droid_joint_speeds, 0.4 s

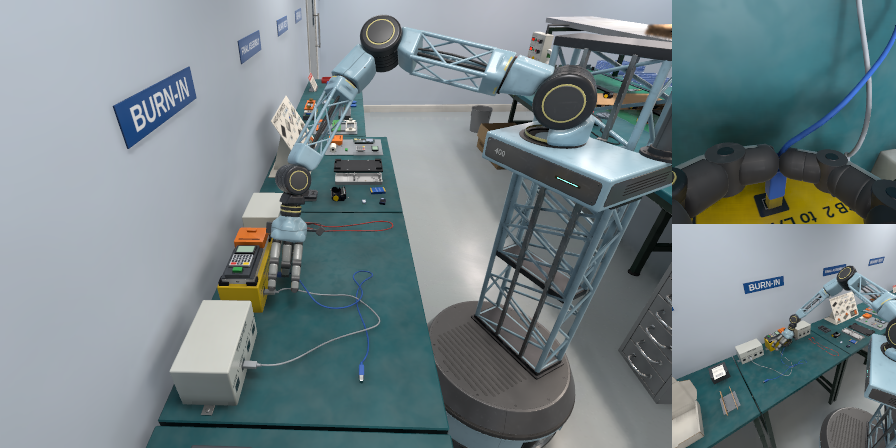R joints 55 75 45 92 -45 26 -65, 777 -195 42, 28 32 -91, 32 86 40, 0, tips 0 -16 159, 30 102 173, 0 6 161, -30 102 173. Torso joints 660. Base. Camera 990 620 756, -35 -76 -55, -90 43 -2

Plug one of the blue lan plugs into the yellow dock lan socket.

[0.00, 0.01, 0.01, -0.03, 0.01, 0.03, -0.01, 1.00, 0.000, 0.000, 0.000, 0.000, -0.009, 0.004, 0.000, 0.000, 0.000, 0.000, -0.005, 0.003, 0.000, 0.000, 0.000, 0.000]
